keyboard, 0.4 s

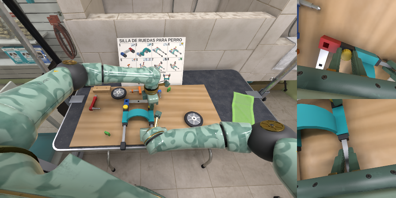R 18 568 270, -3 83 56, 100 1 4, 11. L 14 546 407, 1 100 0, 19 0 -98, 24. Base. Head 22 50. Camera 598, 0 77 64, 100 0 0

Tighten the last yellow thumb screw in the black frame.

R> x11 L> z10
